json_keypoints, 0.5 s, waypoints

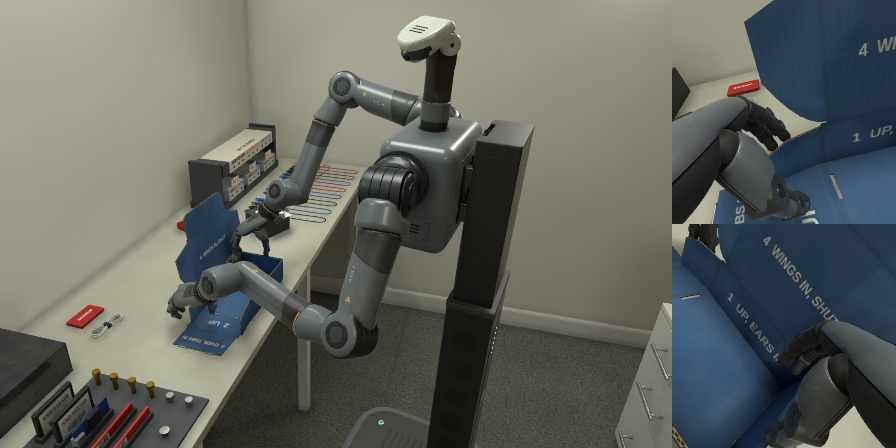R 560 4 86, -3 -2 -100, 88 48 -3, 65, tips 8 5 122, 27 86 124, 6 86 125, -16 87 120. L 559 259 53, 18 -41 -90, -96 -29 -6, 62, tips 17 -8 123, 27 -86 125, 6 -86 124, -16 -86 121. Base. Camera -251 1109 865, 39 -81 -45, -90 -44 2
{"right": {"points": [563.2, 6.7, 206.1, 522.8, -16.6, 87.7, 597.4, 24.3, 84.7], "thumb": [7.9, 4.6, 122.4], "index": [27.1, 86.0, 124.4], "middle": [5.6, 86.4, 124.8], "ring": [-16.2, 86.8, 120.4]}, "left": {"points": [537.2, 307.8, 160.8, 520.1, 247.4, 50.7, 598.0, 271.0, 55.9], "thumb": [17.0, -7.7, 123.3], "index": [27.1, -85.8, 124.8], "middle": [5.6, -85.8, 124.5], "ring": [-16.1, -85.8, 121.1]}, "base": [0.0, 0.0, 0.000]}

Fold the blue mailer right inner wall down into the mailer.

{"right": {"points": [568.4, 7.8, 203.0, 530.0, -13.9, 84.0, 602.6, 25.9, 82.1], "thumb": [18.2, 7.4, 124.2], "index": [27.1, 86.9, 124.4], "middle": [5.6, 87.4, 124.8], "ring": [-16.2, 87.8, 121.4]}, "left": {"points": [541.6, 308.5, 158.0, 523.9, 248.0, 48.0, 602.0, 271.6, 52.7], "thumb": [16.3, -7.9, 123.9], "index": [26.7, -85.9, 124.7], "ring": [-16.1, -86.2, 121.2]}, "base": [-0.1, 0.0, 0.001]}
